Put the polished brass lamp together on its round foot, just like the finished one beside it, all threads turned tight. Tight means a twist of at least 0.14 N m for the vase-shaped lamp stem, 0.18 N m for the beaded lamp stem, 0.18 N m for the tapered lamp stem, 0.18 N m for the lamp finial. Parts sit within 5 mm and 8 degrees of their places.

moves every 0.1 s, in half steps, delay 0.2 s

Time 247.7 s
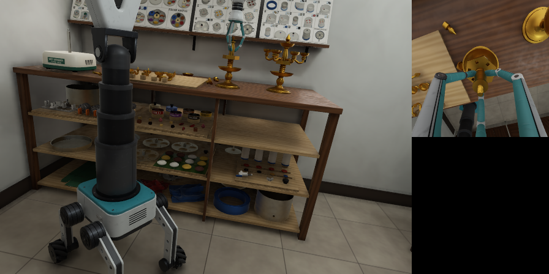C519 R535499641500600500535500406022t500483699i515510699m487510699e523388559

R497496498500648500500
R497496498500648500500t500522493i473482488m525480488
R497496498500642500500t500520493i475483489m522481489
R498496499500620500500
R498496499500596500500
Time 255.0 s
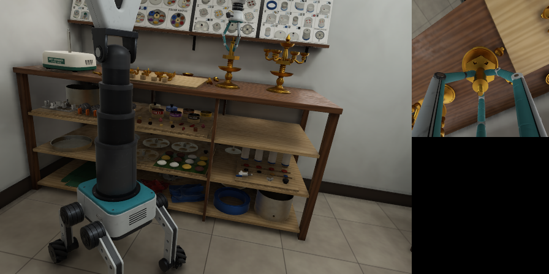C519 R535499642500600500465500594022t500482698i516507698m488511698e490368584

hold
hold
R498496496500516500500
R498496496500530500500i464482483m527470483
R498496496500530500500
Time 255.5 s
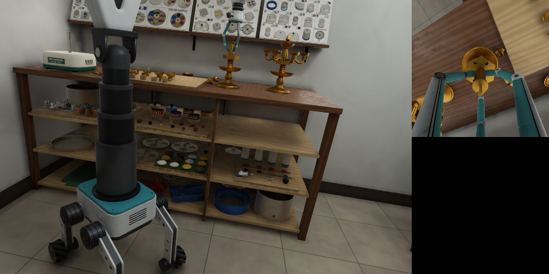C519 R535499642499600500462500592022t500482698i515508698m487510698e491368584

hold
hold
Ri463485483m525469483
hold
Rt500522492i471489488m523481488
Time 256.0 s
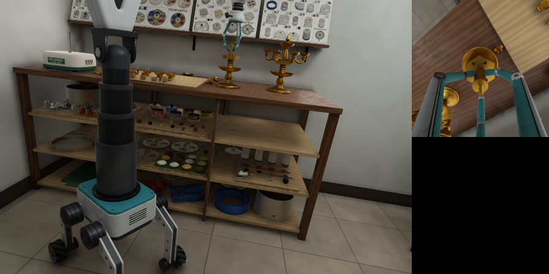C519 R535499642499600500473499596022t500481698i516507698m488510698e489368585

Rt500507498i490496497m507491497
R498494496t500499500i501500500m499500500
Rt500498500i501500500m499500500
Rt500498500i501501500m498500500
Rt500498500i501501500
Rt500494500i505503500m494502500
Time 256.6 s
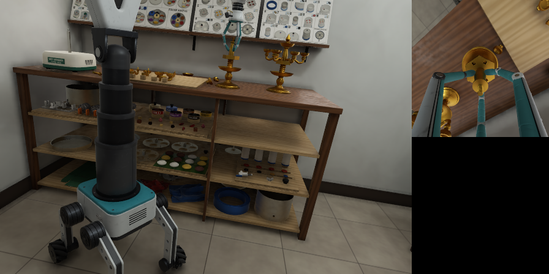C519 R535499642499600500474500596027t500479698i518508699m486513699e489368585

Rt500493501i506505500m490502500
Rt500495501m490502500
Rm495501501
Rm499500500
R499492497i501501500
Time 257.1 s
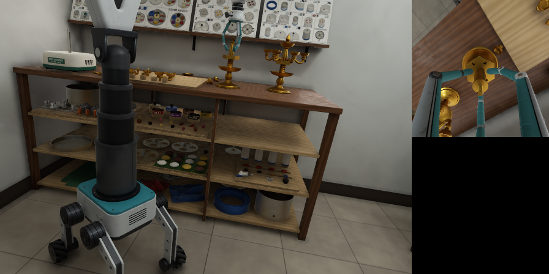C519 R535499642499600500474500597043t500472699i524513699m475515699e489368585

R499484497
R499472497
R499462497
R498448499
R498442499
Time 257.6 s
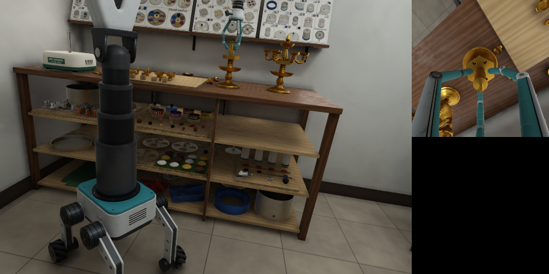C519 R535494642500600500474500597044t500472699i525514699m476514699e488366584

R498454499
R498476496
hold
hold
hold
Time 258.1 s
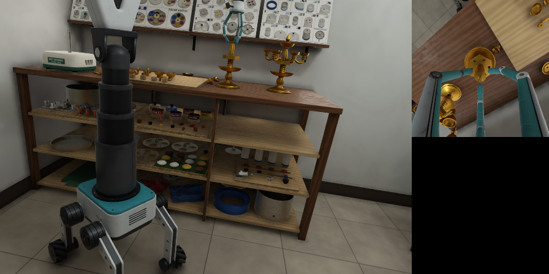C519 R535488642500600500474500597044t500472699i525514699m476514699e485364582

hold
hold
R501498498
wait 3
R489472498
R474456500497502501500
R445478505487510501500
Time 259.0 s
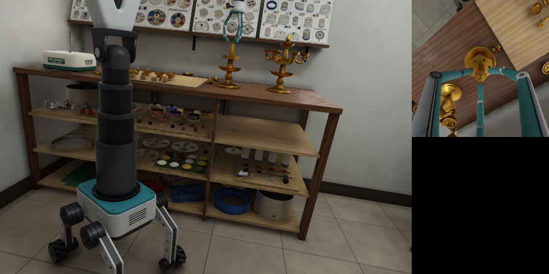C519 R535487642499600500474500597044t500472699i525514699m476514699e485363582

R417522511475520503500
R408558517467530500500
R413568518464534496500
R423568512470534491500
R429564507478534486500
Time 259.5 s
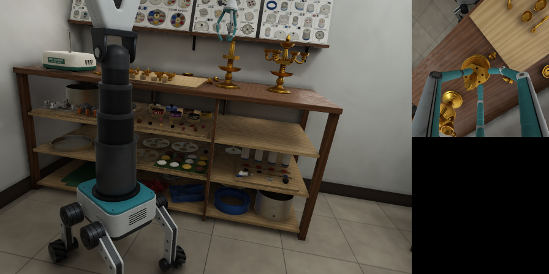C519 R522489643498599486486514598044t500472699i525514699m476514699e472367596

R433562504490534479500
R437564502500532474500
R443570499512532467500
R450578496522530462500
R461588494534528458500
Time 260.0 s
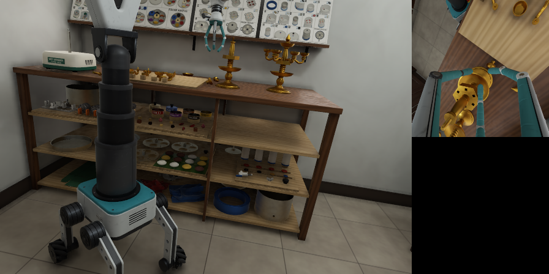C519 R506506645508596474517524596044t500472699i525514699m476514699e455375609

R470596491542526453500e444524521
R482606491547524456500e458542532
R493610493545518463500e466562545
R504596493531512475500e486568548
R512570493516506486500e507560540
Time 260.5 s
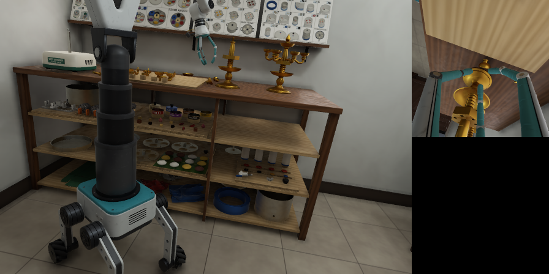C519 R501528646536593497538487591044t500472699i525514699m476514699e441381614

R508538498e518536524
R505516496503500499500e516520512
hold
hold
hold
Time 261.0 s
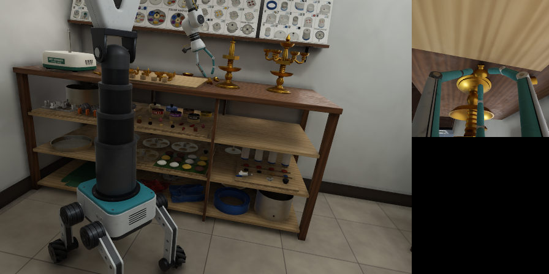C519 R503538646542591503540479589044t500472699i525514699m476514699e442388619

hold
R504508500500502500500
R508518503500504500500
R513530501
R516532501500504500500
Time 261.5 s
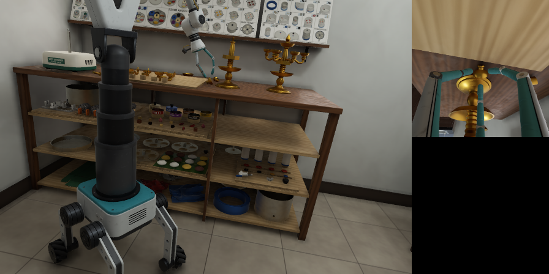C519 R504539647542591502541479589044t500472699i525514699m476514699e442389620

R516530498
R513524499
R509518497
R507510497
hold
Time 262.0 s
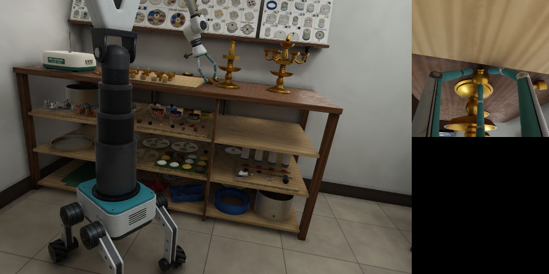C519 R507546647542591501542479588044t500472699i525514699m476514699e446395623

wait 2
Rt500502500i498500500m502499500
Rt500505500i497498500m504498500
hold
Rt500504500i497498500m503498500
Rt500504500i497498500m503498500
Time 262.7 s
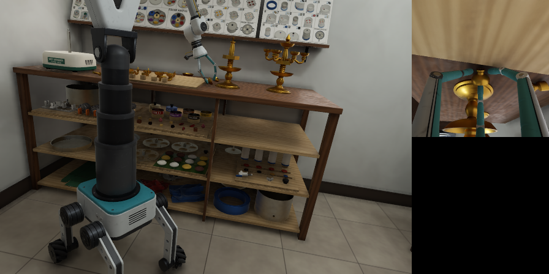C519 R507547647542591501542479588037t500476699i522513699m479513699e447396623

Rt500504500i497499500m503498500
Rt500504500i497499500m503498500
Rt500504500i497499500m503498500
Rt500504500i497498500m503498500
Rt500504500i497498500m503498500
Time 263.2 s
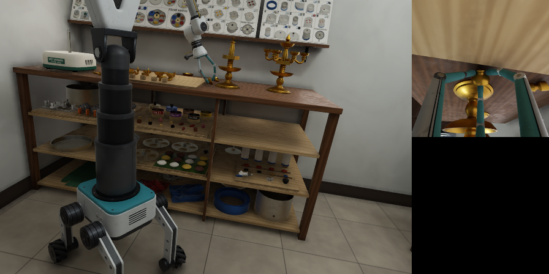C519 R507547647542591501542479588026t500482699i518511699m483510699e447396623

Rt500505500i497498500m503498500
R501498498t500499500i501500500m503498500
Rm503498500
Rm503498501
Rm503498500
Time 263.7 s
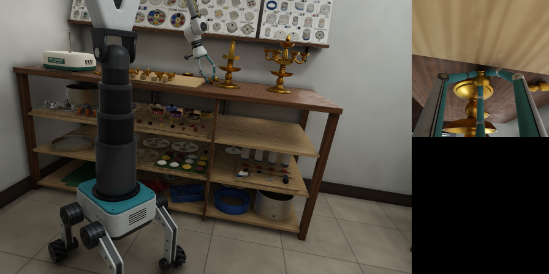C519 R507547647542591501542479588021t500483700i517510699m488507699e447396623

Ri501501500m504498500
Rm505497500
hold
Rm504498500
Rt500501500m501499500
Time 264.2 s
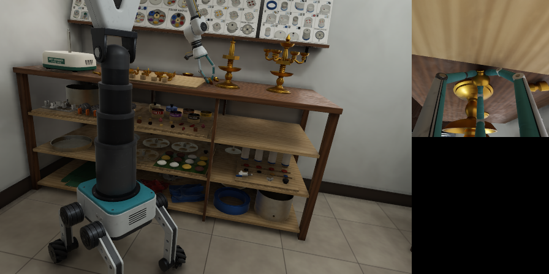C519 R507547647542591501542479588018t500483699i518510699m493504700e447396623

Rt500505498i494497498m506497497
Rt500507498i492496498m507496497
R499496497t500505499i495497499m505497498
R499492497t500504499i495497499m505496498
R499488497t500505499i494497499m507495497
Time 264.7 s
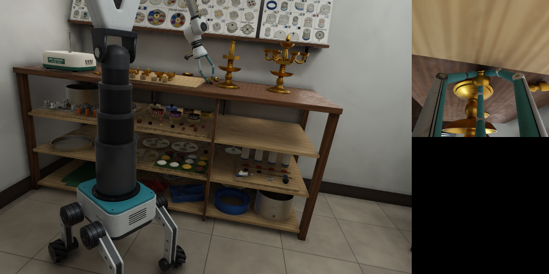C519 R507547647542591501542479588013t500485699i516509698m496503699e447396623

R498480496502500501500t500506498i492496498m508494496
R498474496
R495468497
R495466497t500507498i492496497
R494466498t500508498i490495497m510493496
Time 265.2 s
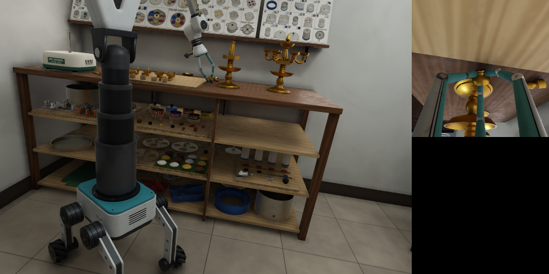C519 R507543647542591502542479588012t500485699i516509699m496502699e446392622

R495470497t500509497i489494496m511493495
Ri488494496m512492495
hold
Rm511492494
hold
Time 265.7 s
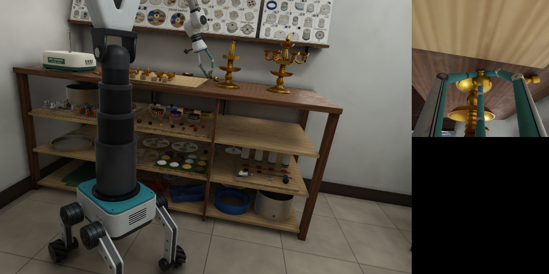C519 R506538647542591502542479588011t500486699i515509699m496502699e443389620

hold
hold
R479496491500492500500
R455496485500484500500
R430494476500472500500
R416494475501462498500e521472482
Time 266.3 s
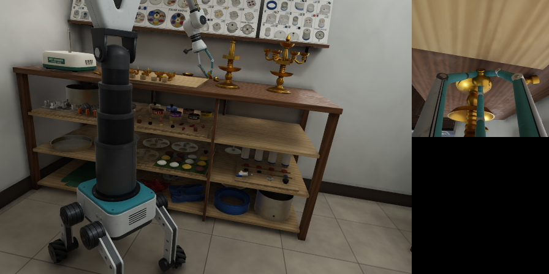C519 R503539646542591503539479590011t500486699i515509699m496502699e443388619

R411496472502456497500e540474483
R412498467502454497500e546480487
R413500468502460497500e535494494
R416504475502468497500e529506502
R435516479501480498500e532522513
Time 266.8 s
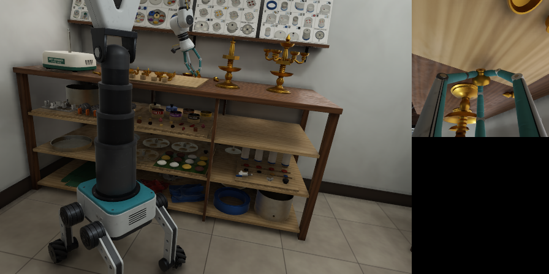C519 R482538642540590518507477597011t500486699i515509699m496502699e448382615

R458524487e538532519
R481520493e530530517
Re521520509
hold
hold
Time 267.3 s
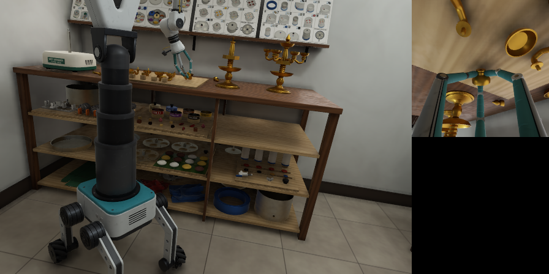C519 R474542640540589521500477597011t500486699i515509699m496502699e454386617

Ri488493495m510492495
hold
hold
R499498497
R499502497e513512506
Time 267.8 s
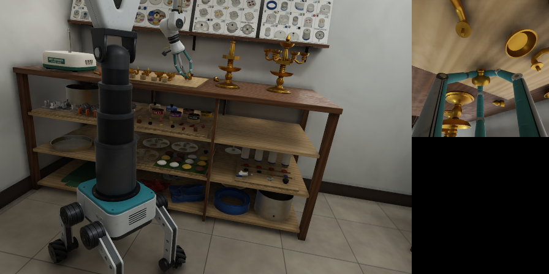C519 R474542640540589521500477597011t500485699i514509698m496502699e455386617

R501504498e520516506
R501506498e527516506
Re523514505
hold
hold
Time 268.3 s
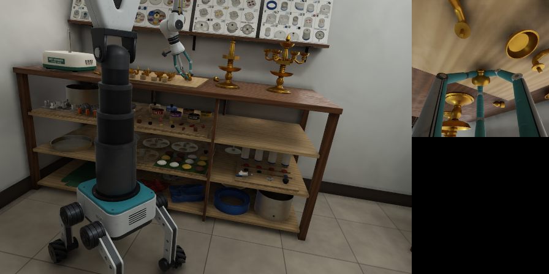C519 R474544640539590521501477597011t500485699i514509698m496502699e458387617

hold
hold
hold
R500496496
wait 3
R502498497t500505499i494497498m505496498
Rt500499500i500500501m500500501
Ri501500500m499500500
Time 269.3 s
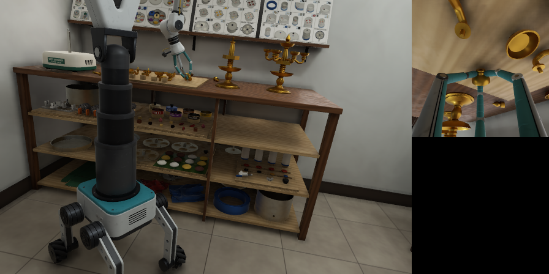C519 R474544640539589521500477597011t500485699i515509698m496502699e459387617

Rt500498500i501501500m499501500
Rt500498500i502501499m498501499
R499498497t500497500i502501500
Rt500492500i508504500m489507500
Rt500488500i512506501m481511500
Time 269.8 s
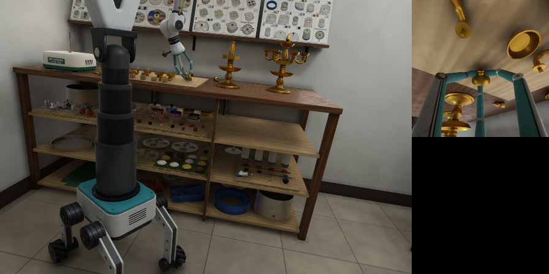C519 R475544640540589521500477597017t500482699i517510698m493503699e459388617

Rt500491501i509505501m483510501
Rt500496500
Ri499500500
Ri498499500
hold
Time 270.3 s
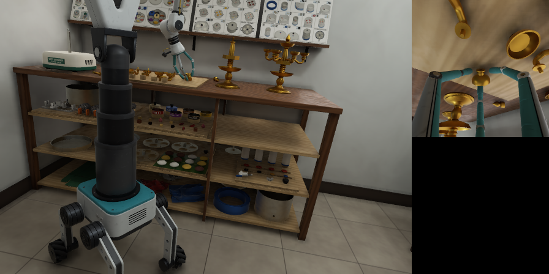C519 R474544640540589521500477597046t500471699i526515699m475514700e459388618

R499496497
R498492496
R496488495
R493480493e500490493
R489472491e509482487
R484460488e516474479
R479448484e518466471
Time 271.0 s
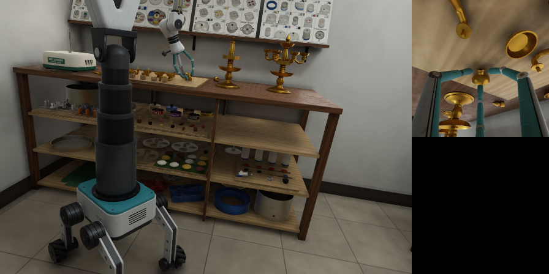C519 R473541640539589521500477597045t500471699i526515699m475514700e459385616

R481450485e516468472
Re508482484
hold
R499496497
hold
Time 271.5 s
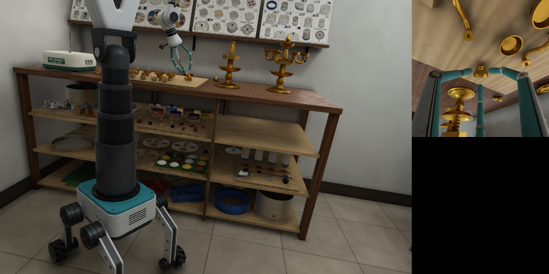C519 R470533638539590521500477597045t500471699i525515699m475514700e462379611

hold
R508490503499496523500t500498500i502501500m498501499e552482471
R516484505499494549500e612470436
R522480502498492565500m498501500e665476409
R523484493497492564500
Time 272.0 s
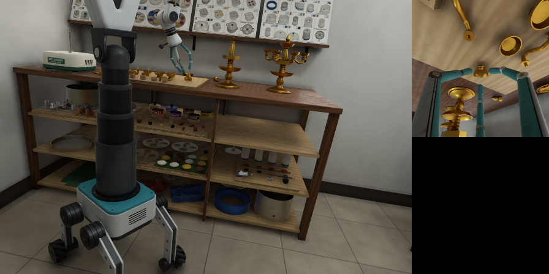C519 R470533639529593522502477597048t500469699i527515699m474515699e469376606

R518488495494492553500
R513490499492494545500
R511490502489496531500
R508488503488496519500
R507486504485498505500
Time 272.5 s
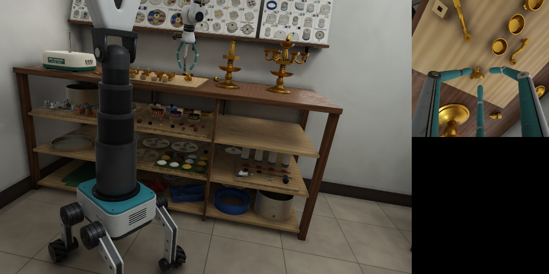C519 R471531639491598519505481598050t500469699i527516699m472516700e496376589

R501486506483498494500
R500484507482498484500
R500488507481498478500
R500502507484500478500
R502516504489500484500
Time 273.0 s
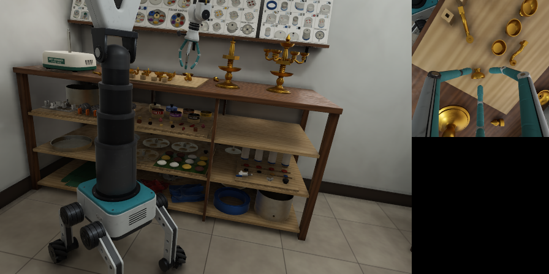C519 R473528639491599507503493600050t500469699i527516699m472516700e475370598

R503516502494500491500
R506508499
hold
hold
R500514496
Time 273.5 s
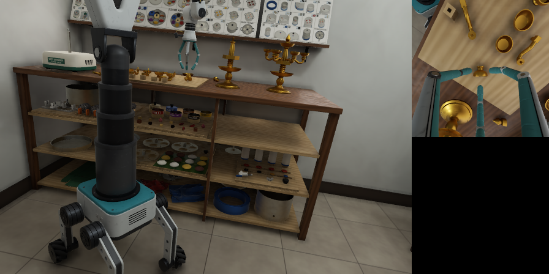C519 R474531640500600500503500600050t500469699i527516699m472516700e463373605

R502528497
R502540497500498500500
R502538497
R494530491
R485520486
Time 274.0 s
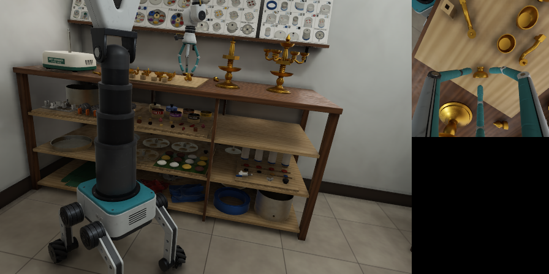C519 R474536640500600499502501600050t500469699i527516699m472516700e467377608

R479510484
R479504484
R485500490
R491496492
R489494491
